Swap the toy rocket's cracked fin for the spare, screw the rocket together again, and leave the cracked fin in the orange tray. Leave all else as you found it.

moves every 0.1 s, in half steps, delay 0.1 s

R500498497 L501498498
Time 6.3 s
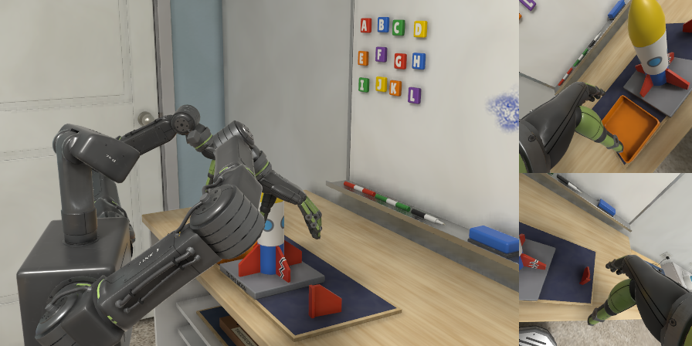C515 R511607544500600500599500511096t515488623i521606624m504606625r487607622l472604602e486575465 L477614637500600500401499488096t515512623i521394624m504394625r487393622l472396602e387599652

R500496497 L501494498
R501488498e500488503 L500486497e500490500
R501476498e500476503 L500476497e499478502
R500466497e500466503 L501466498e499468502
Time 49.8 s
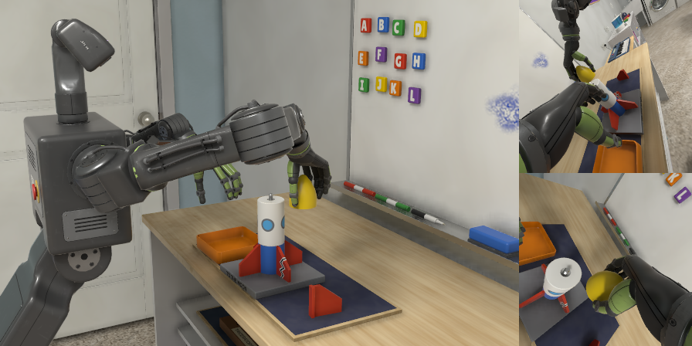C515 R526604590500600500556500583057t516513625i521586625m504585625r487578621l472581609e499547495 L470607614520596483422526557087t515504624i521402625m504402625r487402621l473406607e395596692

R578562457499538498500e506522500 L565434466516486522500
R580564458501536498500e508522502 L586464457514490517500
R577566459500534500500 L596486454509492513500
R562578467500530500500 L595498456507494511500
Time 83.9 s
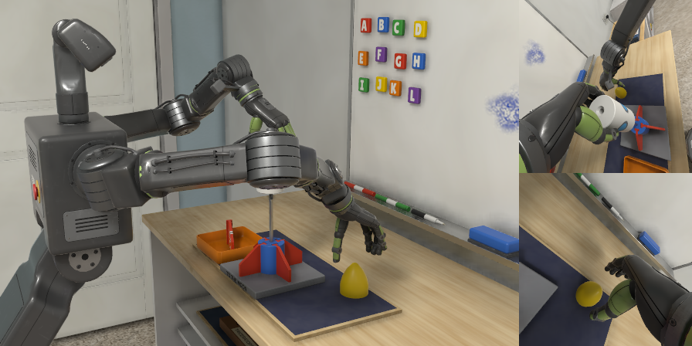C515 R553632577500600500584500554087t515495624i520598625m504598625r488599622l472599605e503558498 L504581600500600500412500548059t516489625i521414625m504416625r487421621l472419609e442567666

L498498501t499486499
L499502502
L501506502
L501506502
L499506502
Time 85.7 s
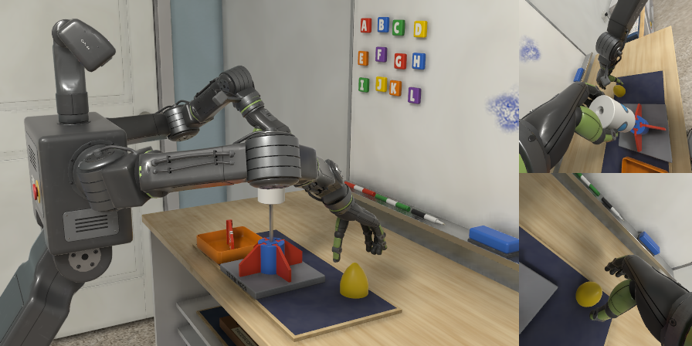C515 R553632577500600500584500554087t515495624i520598625m504598625r488599622l472599605e503558498 L504588600500600500412500548059t515489625i521415625m504416625r487421621l472419609e442572667

R496546501t500506500i500495500m500495500r500495500 L498550501
R498552501t500502500m500499500r500495500l500496502 L498552501
R498554499t500506501i500496501m500498500 L498554501
R496550501t500502500i500498500m500497500 L498554499
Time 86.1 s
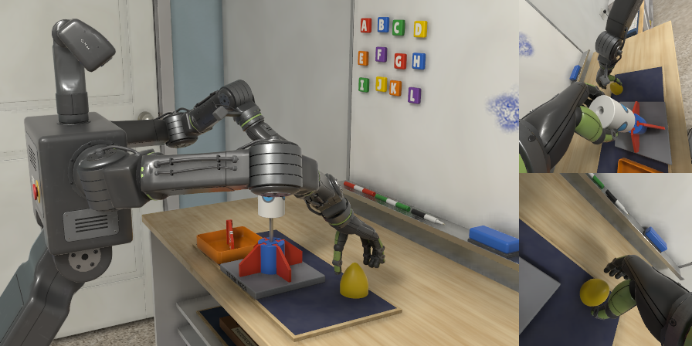C515 R553641577500600500584500554075t515502624i521592625m504593625r488593622l473595607e504563499 L504598600500600500412500548059t515489625i521415625m504416625r487421621l472419609e441578668

R496540501t500505500i500497500m500499500 L498554501
R498530501t501509500i500495500m500498500 L498552501
R498514501t500499500i500501500m500499500 L499544502e493520504
Rt500496500 L499532502
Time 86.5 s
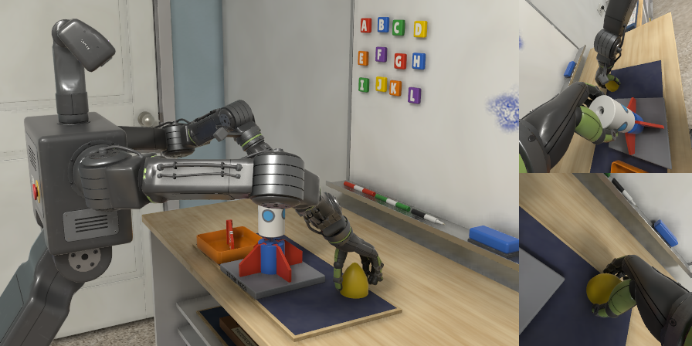C515 R552651577500600500584500554066t515508625i521588625m504591625r488590622l472592608e505568501 L504610600500600500412500548059t515490625i521415625m504417625r487421621l472419609e439585669

Rt500494500 L498520501501500498500
R498498499 L498512501
Rt500499500
L499508502
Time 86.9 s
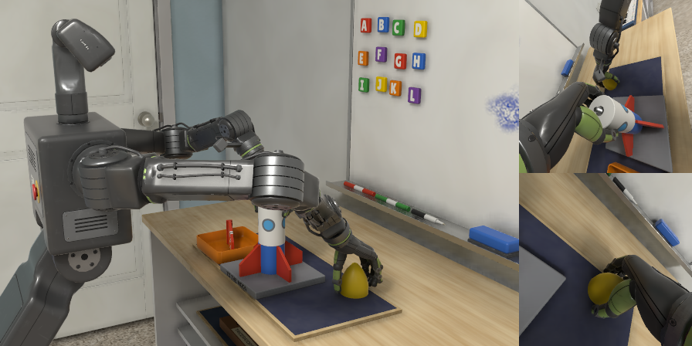C515 R552651577500600500584500554071t515504625i521590625m504590625r488590622l472592608e505569501 L504614600501600500412501548059t515490625i521415625m504417625r487421621l472419609e438587670

hold
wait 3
R500498500
R502498501
hold
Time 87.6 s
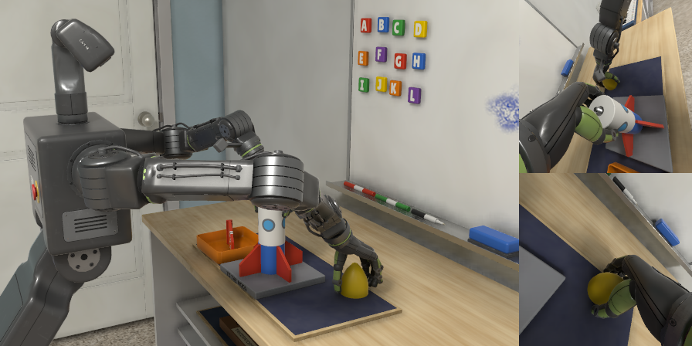C515 R553651577500600500584500554071t515504625i521590625m504590625r488590622l472592608e505569501 L504614600501600500412501548059t515490625i521415625m504417625r487421621l472419609e438587670

hold
hold
L498498501
hold
hold
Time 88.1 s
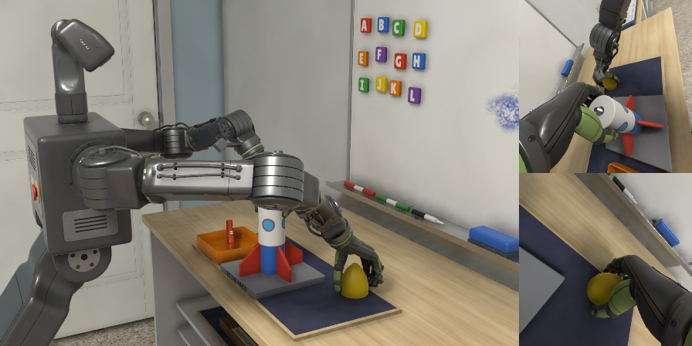C515 R553651577500600500584500554071t515504625i521590625m504590625r488590622l472592608e505569501 L504614600500600500412500548059t515490625i521415625m504417625r487421621l472419609e438587670

hold
L498498501
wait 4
L498498501
hold
hold
hold
Rt500504500i500496500m500495500r500495500l500495501 L498504501t500491499i500505500m500503500
L498510501t500498500i500501500m500501500
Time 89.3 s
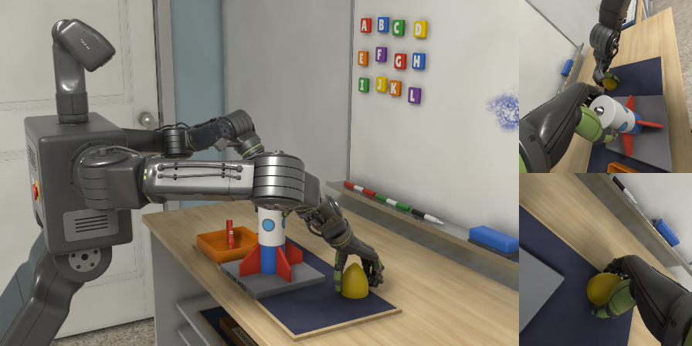C515 R553651577500600500584500554071t515504625i521590625m504590625r488590622l472592608e505569501 L504614600500600500412500548059t515490625i521415625m504417625r487421621l472419609e438587670

Ri500495500m500495500r500495500l500494501 Lt500502500i500498500m500498500r500498500l500498500
R498498501t500503500i500495500m500495500r500495500l500495500 Lt500504500i500496500m500496500r500496500l500496500
Rt500503500i500495500m500495500r500495500 Lt500508500i500492500m500492500r500488500l500491500
Rt500499500i500495500m500499500r500495500l500496500 L498496501m500493500r500489500l501492499
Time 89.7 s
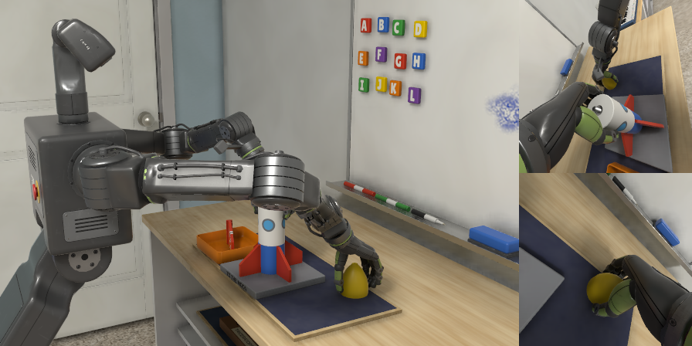C515 R553651577500600500584500554061t515507625i521584625m504584625r488583622l473584610e505569501 L504616600500600500412500548065t515493624i521412625m504414625r487418621l472416609e438588670

Rt500501500i500499500r500496500l500497500 L496478501t500504500i500497500
Rt500508500i500498500m500499500 L496458501i500501500r500497500l500496499
Rt501515499i500495499m500496499 L496444499
Rt501516499i500494499 L498438499
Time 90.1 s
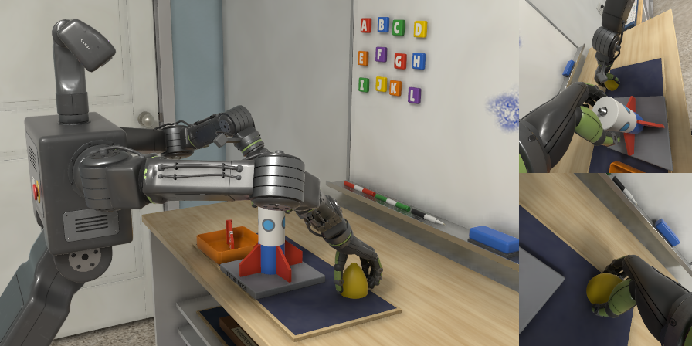C515 R553651577500600500584500554060t515508625i521583626m504583625r488579622l473580609e505569501 L504610600500600500412500548075t515499624i521408625m504408625r487408621l473410609e438586670

Ri500491499m500494499r500498500l500499500 L498444499
R498494501t500514499i500490500m500493499r500497500l500498500 L496456501
R498482501 L496476501
R498466501
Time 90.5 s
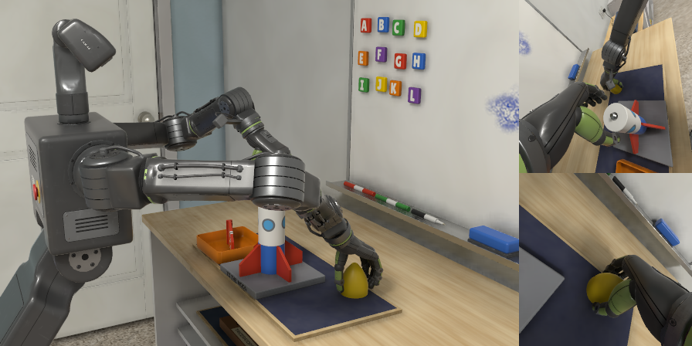C515 R553651577500600500584500554058t515509625i521582625m504583625r488577622l473579609e505569501 L504600600500600500412500548075t515498624i521408625m504408625r487408621l472408608e440579669

R498460501
R496466501
R498478501 L498498501
hold
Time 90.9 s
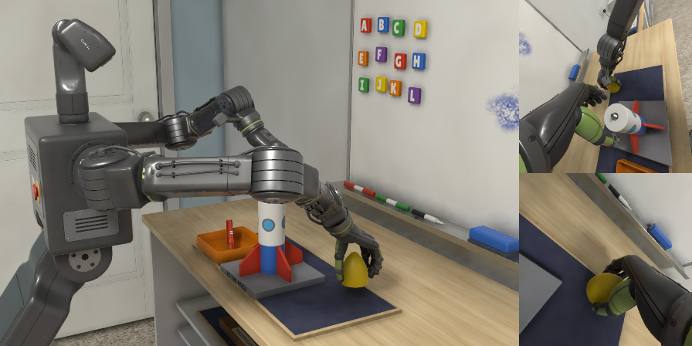C515 R553644577500600500584500554058t515509625i521582626m504583625r488576622l473578609e505565500 L504600600500600500412500548075t515498624i521408625m504408625r487408621l472408608e440579669

hold
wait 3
R496496501
R494496500
hold
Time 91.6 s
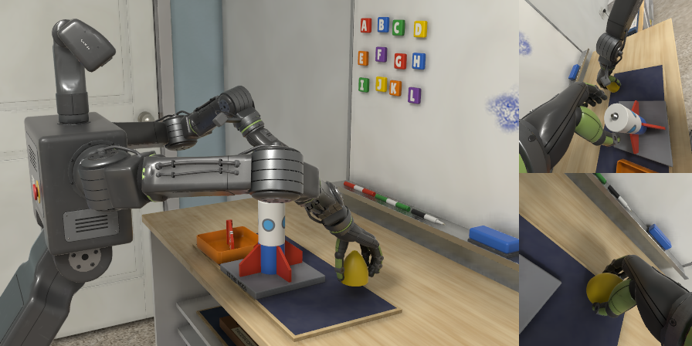C515 R553644577500600500584500554058t515509625i521582626m504583625r488576622l473578609e504565500 L504600600500600500412500548075t515498624i521408625m504408625r487408621l472408608e440579669

hold
hold
R498470501 L486480506497502497500t500495500i500505500m500505500r500505500l500506501
R495440503500498500500 L473466513494506492500l500506501
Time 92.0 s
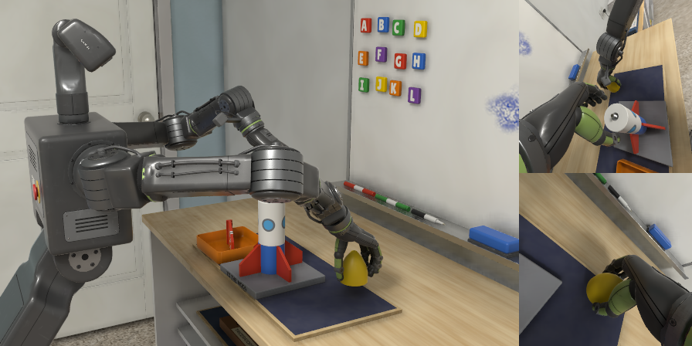C515 R552643577500600500584501554058t515509625i521582626m504583625r488576622l473578609e504565499 L504599600500600500412500548075t515498624i521408625m504408625r487408621l472408608e440579669

R486410506501494498500 L444482527487512481500t500495500i500505500m500505500r500505500l500505500
R474394511500490500500 L417510537479516473500t500495500i500505500m500505500r500505500l499499499
R458388521500484500500e486450490 L402528545476518470500t500495500i500505500m500505500r500505500l499497498
R445394529500478500500e485450493 L400538547476520468500i500505500m500505500r500505500l499497498
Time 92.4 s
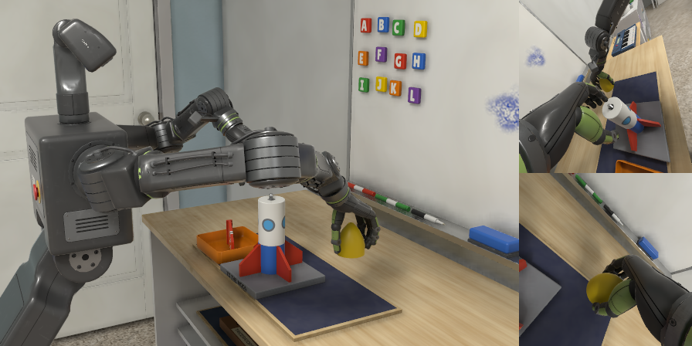C515 R549624579500600500581500558058t515509625i521582626m504583625r488576622l473578609e502557496 L492598606515598488419520555062t515492624i521415625m504415625r487415621l473417611e428585679

R431408533500470500500 L407554543478520470500t500496500i500505500m500505500r500505500l499497498
R419420538500464500500 L420570536480518475500t500496500i500505500m500505500r500505500l499497498e334546537
R410432541502462501500 L440584525485514481500t500496500i500505500m500505500r500505500l499492498
R404442546502458501500 L459596517490508486500t500496500i500505500m500505500r500505500
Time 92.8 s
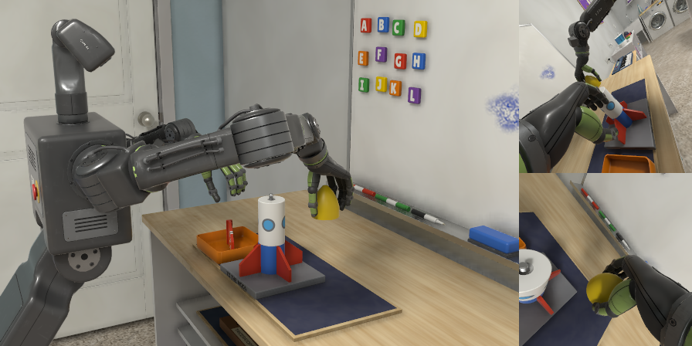C515 R533605587501600501565499576058t515509625i521582626m504583625r488576622l473578609e499548494 L474610614533590470433544560050t515487624i521421625m504421625r487421621l473418611e394599692

R402450547500456500500 L478598510494504492500t500496500i500505500m500505500r500505500
R404452546502458501500 L491592503499502498500t500496500i500505500m500504500r500505500
R412462542502462501500 L498574501t500496500i500505500m500504500r500505500
R427476534502468501500e503488526 L499552498t500496500i500505500m500504500r500505500
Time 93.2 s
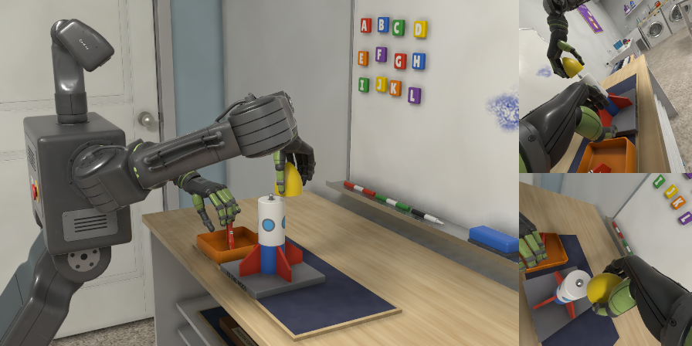C515 R513595597501600502539498592058t515509625i521582626m504583625r488576622l473578609e499544497 L470630615536587465437550560040t515483624i521428625m504427625r487427621l472410609e378604691

R455500518499480502500e503494518 L499526498t500496500i500505500m500504500r500505500
R484520504 Lt500496500i500505500m500504500r500505500
R499518498 Lt500496500i500505500m500504500r500505500
R501506498502502501500 Lt500496500i500505500m500504500r500505500
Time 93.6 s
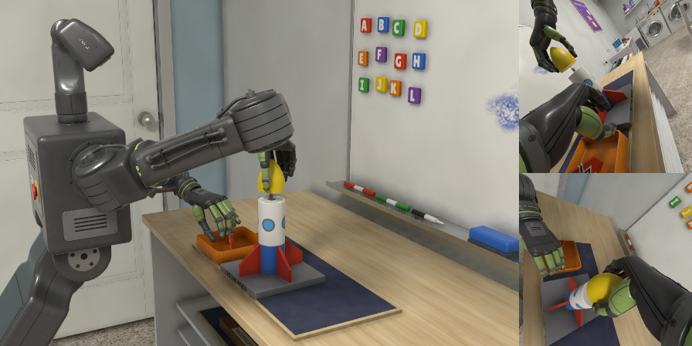C515 R505596601500600501527499596058t515509625i521582626m504583625r488576622l473578609e499543501 L470635615536587465437550560030t515478624i521434625m504432625r487433621l472410609e377607690

Lt500496500i500505500m500504500r500505500
Lt500496500i500505500m500504500r500505500
Lt500496500i500506500m500504500r500505500
R499498498 Lt500496500i500506500m500504500r500505500
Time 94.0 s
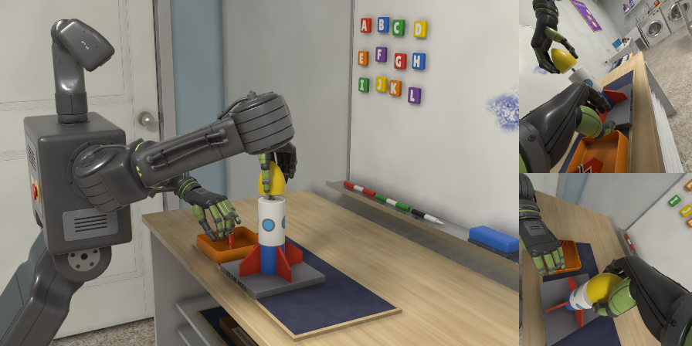C515 R505596601500600502528498596058t515509625i521582626m504583625r488576622l473578609e499543501 L470635615536587465437550560020t515474624i521440626m504437625r487439622l472410609e377607690

Lt500495500i500506500m500504500r500505500
Li500506500m500505500r500505500
Lt499496500i500505500m500505500r500505500
Lt499496500m500505500r500505500
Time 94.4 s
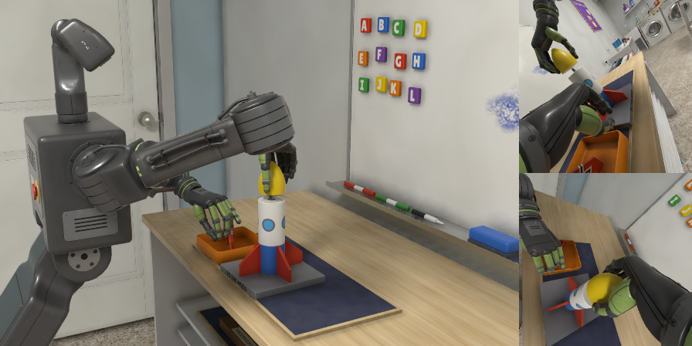C515 R505596601500600502528498596058t515509625i521582626m504583625r488576622l473578609e500544501 L470635615536587465437550560009t516469625i521447626m504442625r487445622l472410609e377607690

R499498498 L499498498t500495500m500505500
L501498496t500495500m500505500
Rt500515499i499491499m501494500 Lt500495500
R499498498 L499498498t500495500
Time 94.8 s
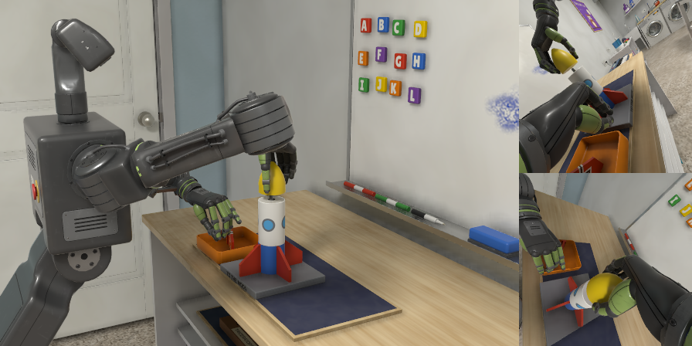C515 R505596601500600502528498596058t515509625i521582626m504583625r488576622l473578609e499544500 L470635615536587465437550560000t515463625i521449626m504448625r488449622l472410609e377607690

Lt500495500
Lt500498499i500502499m500501500
R497498497 Lt501494498i500504499m500502500
R495498496 Lt501490496i499506497m500503499
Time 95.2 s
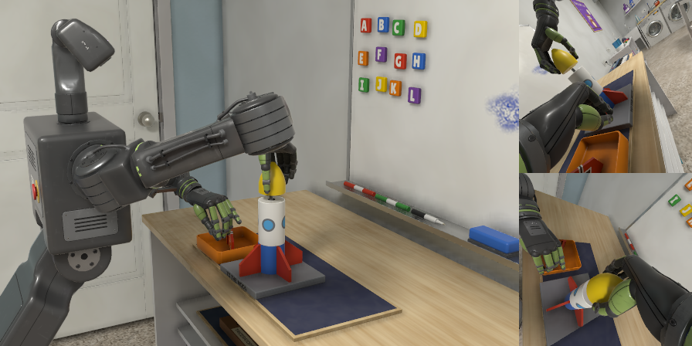C515 R505596601500600502528498596058t515509625i521582626m504583626r488576622l473578609e499544500 L470635615536587465437550560000t515460625i521449626m504450625r488449622l472410609e377607690

R495498496 Lt500496499i500503499m500501500
hold
R499500498 Lt501497499i500503499
R499504498 Lm500500499
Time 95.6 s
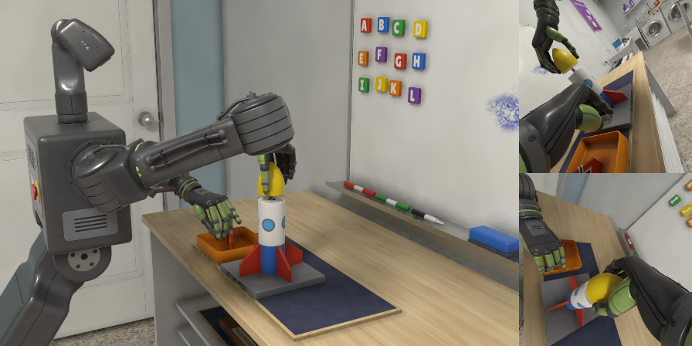C515 R505597600500600502528498596058t515509625i521582626m504583626r488576622l473578609e499544500 L470635615536587465437550560000t515459624i521449626m504451625r488449622l472410609e377607690

R499508498
R499508498
R498508499
R498508499
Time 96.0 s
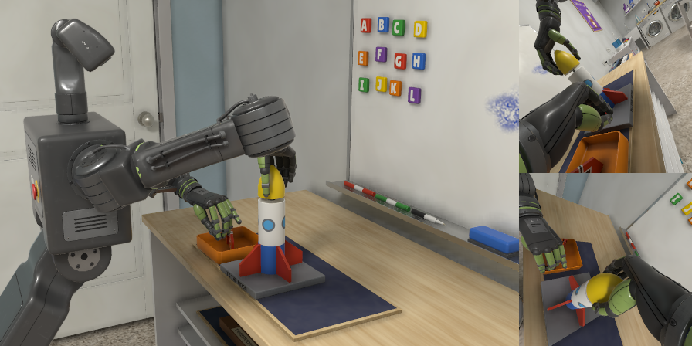C515 R505599600500600502528498596058t515509625i521582626m504583626r488576622l473578609e500544500 L470635615536587465437550560000t515459624i521449626m504450625r488449622l472410609e377607690

R497508497
R497508497
R499496498r500498500
R499496498
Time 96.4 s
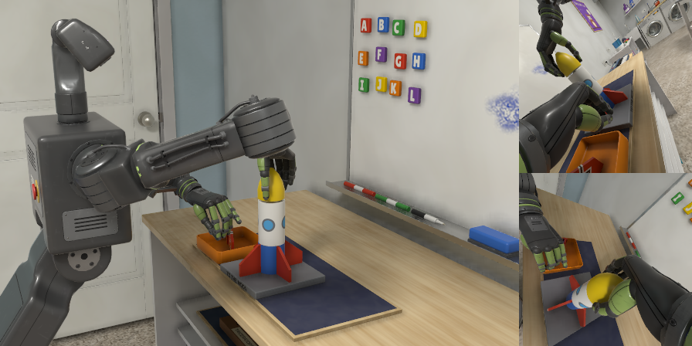C515 R505600600500600502528498596058t515509625i521582625m504583626r488576622l473578609e500545500 L470635615536587465437550560000t515459624i521449626m504450625r488449622l472410609e377607690

hold
hold
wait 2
L509508486
L521518473
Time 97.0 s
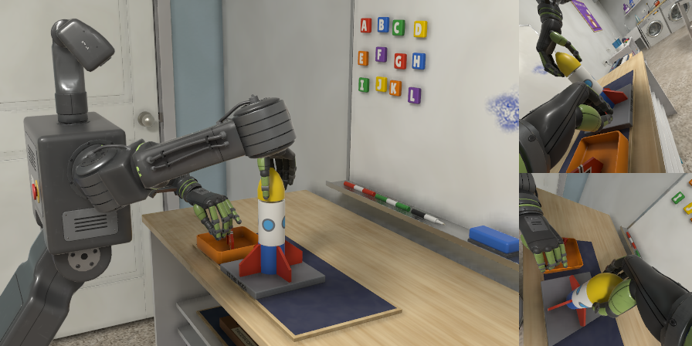C515 R505600600500600502528499596058t515509625i521582625m504583626r488576622l473578609e500545500 L470635615536587465437550560000t515459624i521449626m504450625r488449622l472410609e377607690

L530528463
L531534461
L522540469
L514542481
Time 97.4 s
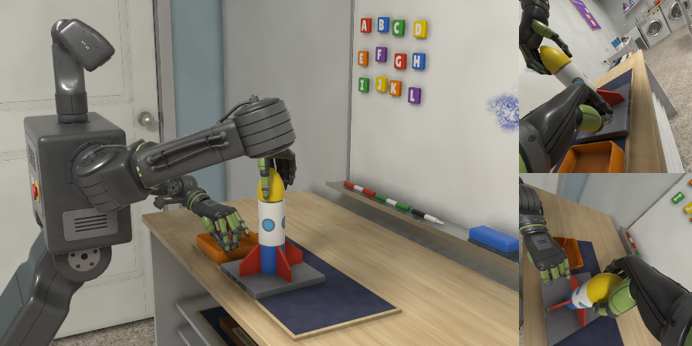C515 R505600600500600502528499596058t515509625i521582625m504583626r488576622l473578609e500545500 L477642608536587465437550560000t515459624i521449626m504450625r488449622l472410609e384615685

L505536491
R499498498500506500500 L499528498
R497498497500530500500 L498520499
R497498497500556500500 L498522499t501494498i499506498m500502500
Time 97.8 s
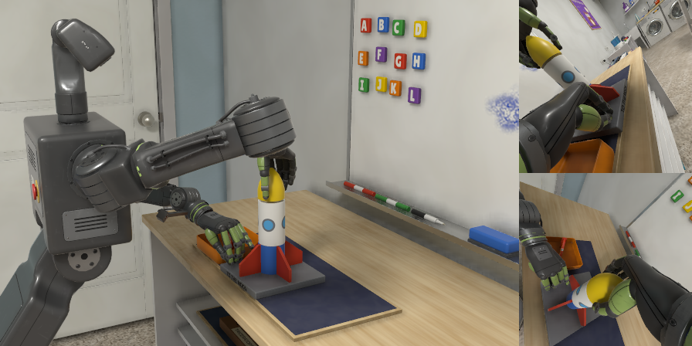C515 R505600600500600501532499595058t515509625i521582625m504583626r488576622l473578609e500545500 L478649606537586465438551560000t515456623i521448626m504450625r488449622l472410609e386619682

R497498497500576500500e496470534 Lt501491496i499510496m501504498
R497498497500588500500 L499516498
R496498499501598498500t502514499i499490499m500492498 Lt501498499i499512496m501504498r500504500
R498498501501606498500e483454602 Lt500501500i499510497m500503499
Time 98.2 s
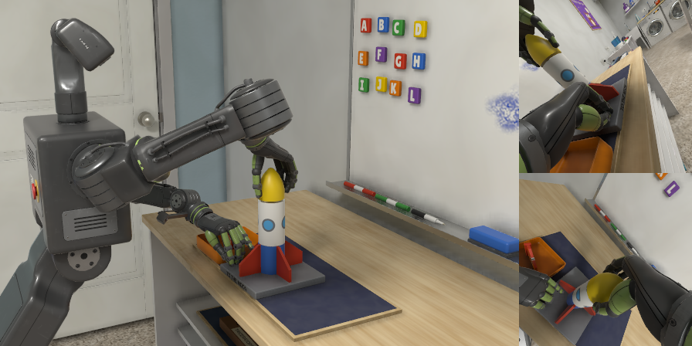C515 R505600600500600501579499562058t514510625i521583625m504584626r488576622l473578609e499538508 L478650606537586465438551559000t515453621i522447626m504450625r488449622l472410609e386619682

R498498501498612499500 Lt500500501i498510497
R499498502498612499500
R499498502498612499500
R499498502498614499500e475498601
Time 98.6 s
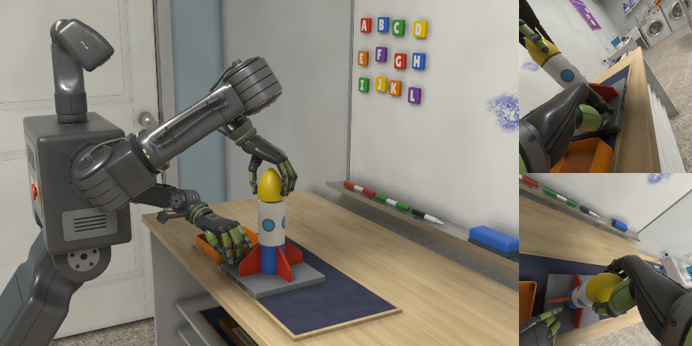C515 R505600601501600500599499485058t515510625i521583625m504583626r488576622l473578609e495531530 L478650606537586465438551559000t514453622i522447626m504450625r488453622l472410609e386619682

R499498502498614499500
R501498502499614498500 Li499507497m500502499r500496500
R502498501499612498500 Lt502498500i499508497
R502498501500612500500 Lt501500500i499510496m500503499r500501500
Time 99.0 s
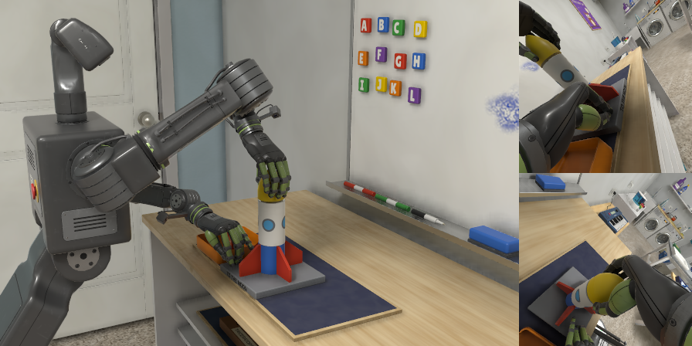C515 R506600601501600499554498416058t514510625i521583625m504584626r488576622l473578609e491533548 L478650606537586465438551559000t514452622i522447627m504449625r488452621l472410609e386619682

R502500501500612500500e493530544 Lr500502500
R502500499498612499500e486516538 Li499510497
R502500499498612499500t504514499i499489499e490512524
R502498499498614499500
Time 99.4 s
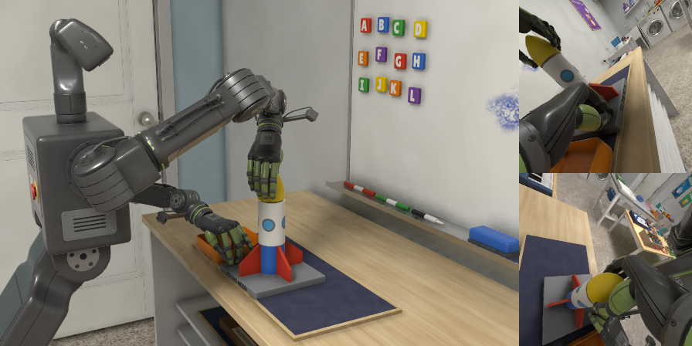C515 R506600600500600498475498403058t514510624i521583625m504584626r488576622l473578609e490539557 L478650606537586465438551559000t514453622i522447626m503449625r488453622l472410609e386619682

R502498499500614500500
R503500497500614500500
R503500497500614500500t500513499e540514431
R501498496500614500500
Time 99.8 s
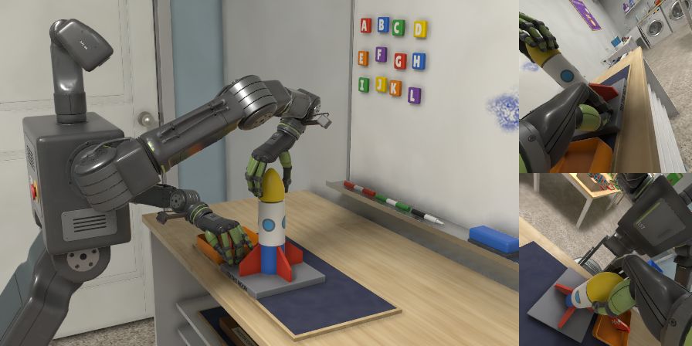C515 R506600600500600499411499454058t516511625i520584625m504584626r488576622l473578609e493542553 L478650606537586465438551559000t514453622i522448626m503449625r488453622l472410609e386619682

R501498496500608500500
R499498498499602502500
R496498499501574502500
R498498499501536502500
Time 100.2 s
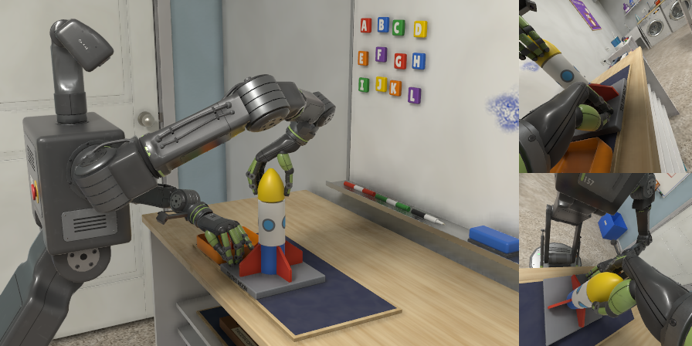C515 R505600600499600499404499528058t516510624i520583625m504583625r488576622l473578609e499540534 L478650606537586465438551559000t514453622i522448626m503450625r488453622l472410609e386619682

hold
hold
Rt499515499i500490499r500500499
Rt499514499m501494499
R501498498501500498500t499507500i500495500m500497500r501500500
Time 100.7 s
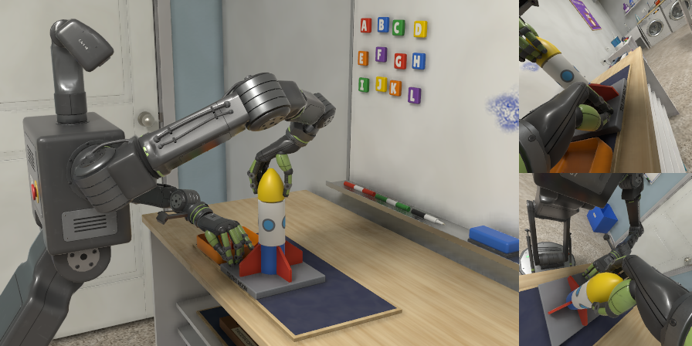C515 R505600600498600500407498536058t516510624i521583625m504583625r488575621l473578609e499539530 L478650606537586465438551559000t514453622i522448626m503450625r488453622l472410609e386619682

R501498498501498496500t500499500i499500500m500501500r500500501
R501498498501482498500t500497500i499502500m500502500r500502501l500503500
R503498497502456501500t500496500i500504500m500504500r500504500l500505500
R504500499502426501500t499492500i500508500m500508500r500511500l500511500
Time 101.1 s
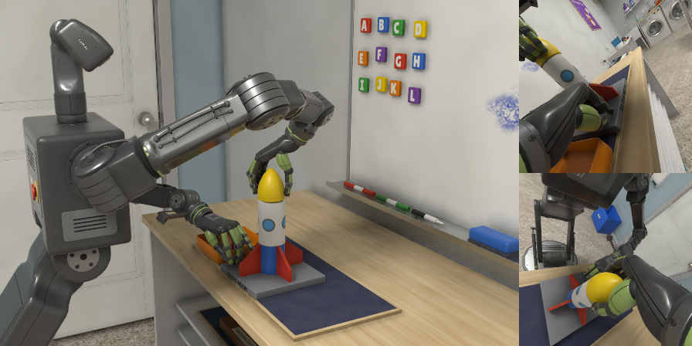C515 R505600600500600500404500527062t516508625i520585625m504585626r488577622l472580609e499538531 L478650606537586465438551559000t514453622i522448626m503450625r488453622l472410609e386619682

R504500499500402500500t499494500i501508500m500508500r500516499
R502500501500392500500t499497500i501505500r500512500l501506499
R499498502500388500500i501500500m500501500l500504498
R498498501500388500500i500498500m500499500r500501500e467492567
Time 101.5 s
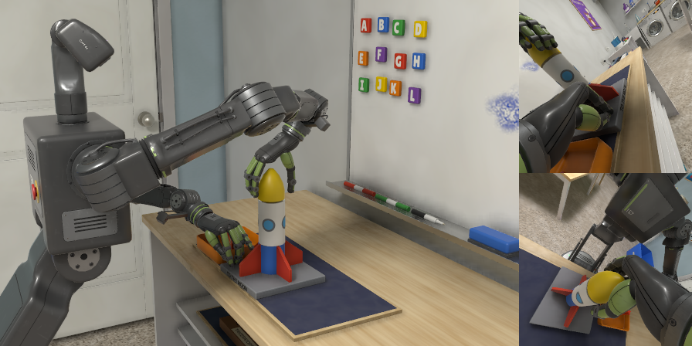C515 R506600600500600501410500456076t515502625i521593625m504593626r488592622l473589609e497544547 L478650606537586465438551559000t514453622i522448626m503450625r488453622l472410609e386619682

R498500501500388500500e461472551
R498498501501388498500
R496498499500388500500
R496498499500388500500e484462491
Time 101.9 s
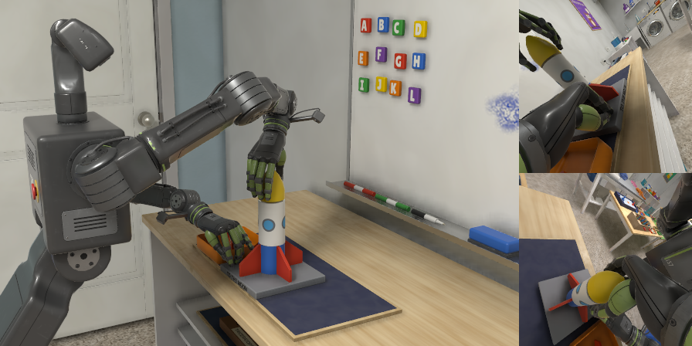C515 R506600601500600500473500404074t515502625i521591625m504592626r488592622l473590609e491540557 L478650606537586465438551559000t514453622i522448626m503450625r488453622l472410609e386619682

R499498498500388500500
R497498497502390501500
R497498497502390501500
R497498497500388500500e506470439
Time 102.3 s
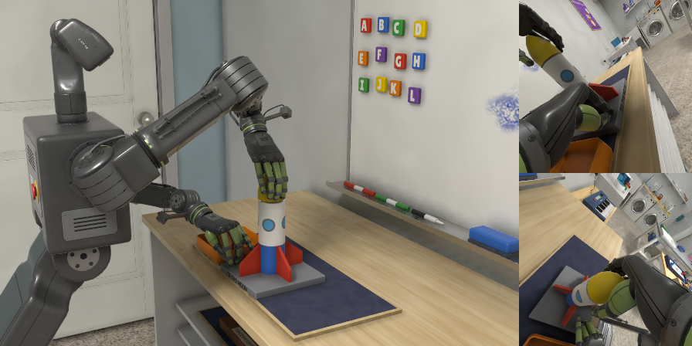C515 R505600601500600500553500415074t515502625i521591625m504592626r488592622l473590609e489533552 L478650606537586465438551559000t514453622i522448626m503450625r488453622l472410609e386619682

R497498497500388500500
R495498496502390501500
R498498493502390501500
R498498493500388500500e523510396
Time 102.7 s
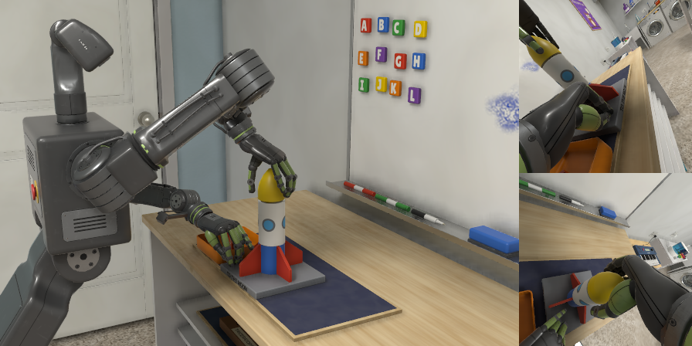C515 R504600601500600500599500483074t515502625i521591625m504592626r488592622l473590609e492528536 L478650606537586465438551559000t514453622i522448626m503450625r488453622l472410609e386619682

R498500493500390500500
R500500494500394500500
R502500494502400501500
R503498497502406501500e511544424
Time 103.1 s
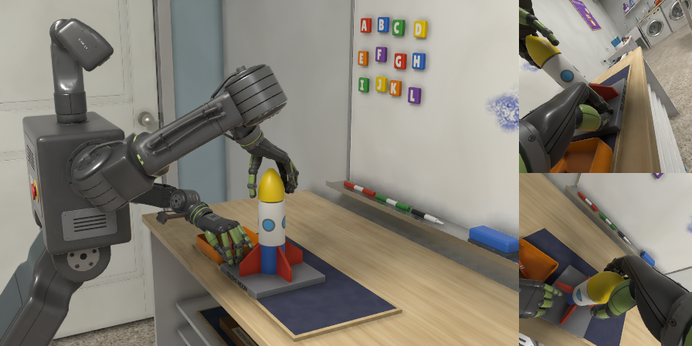C515 R504600600500600499580500560074t515502625i521591625m504592626r488592622l473590609e497533514 L478650606537586465438551559000t514453622i522448626m503450625r488453622l472410609e386619682

R503500497499414502500
R504500499499422502500
R504500501502450501500
hold
